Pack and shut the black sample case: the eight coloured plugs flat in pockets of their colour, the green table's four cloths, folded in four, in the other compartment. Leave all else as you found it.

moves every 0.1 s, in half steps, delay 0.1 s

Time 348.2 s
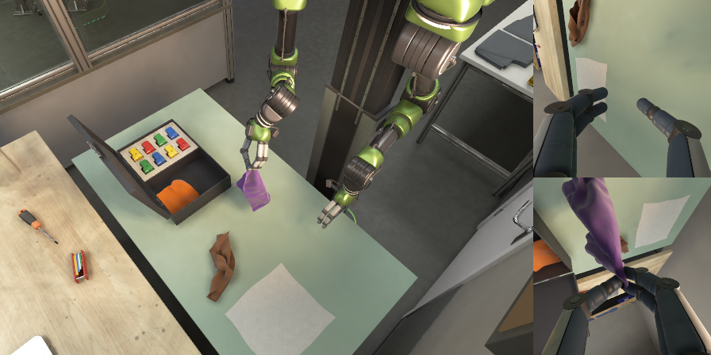C557 R494732412480575436571466438000t500494644i512507645m488507645e522721515 L561779388451575455555567550040t500529645i512472647m488472647e633703467

B458514499
B448517499
B444519499
B445518500
B452516499
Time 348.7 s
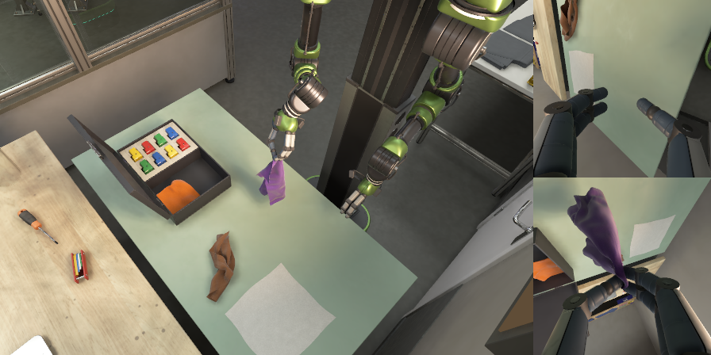C557 R518732424480574436571466438000t500494644i512507645m488507645e543721525 L585778399450574455555567550040t500529645i512472647m488472647e654702476

R489504493500500500500 B463512499
B477508500
hold
hold
hold
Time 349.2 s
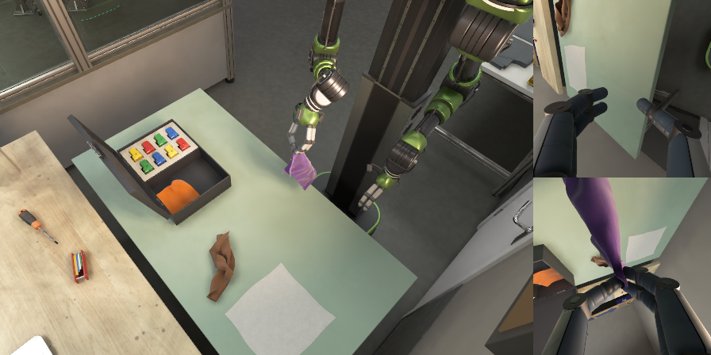C557 R531732429479574436571467438000t500494644i512507645m488507645e559721532 L598778405450574455555567550040t500529645i512472647m488472647e670703483

hold
hold
hold
hold
hold
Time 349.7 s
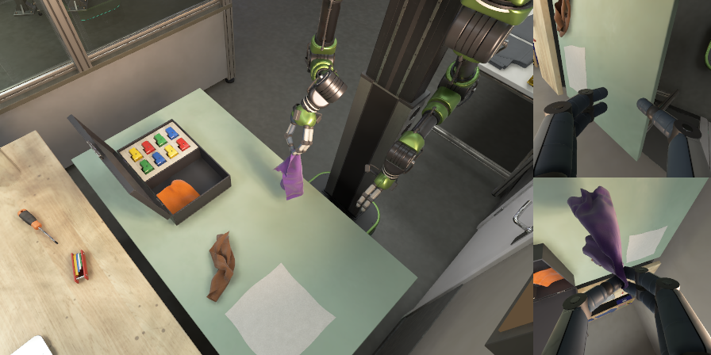C557 R530732429480574436571467438000t500494644i512507645m488507645e559721532 L597778404450574455555567550040t500529645i512472647m488472647e670703483

hold
hold
hold
hold
hold
